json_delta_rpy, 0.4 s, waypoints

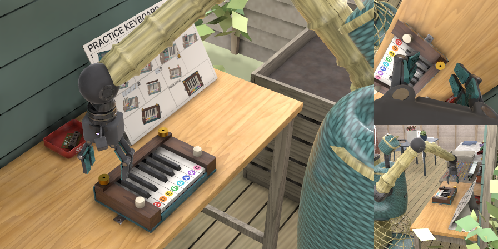R 585 282 120, 0 0 -100, 92 39 0, 80. Camera -189 1018 1049, 47 -64 -61, -80 -60 0

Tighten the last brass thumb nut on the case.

{"arm": {"position": {"x": -45.1, "y": 0.3, "z": 52.5}, "rotation": {"roll": -0.1, "pitch": 0.1, "yaw": 0.0}}}
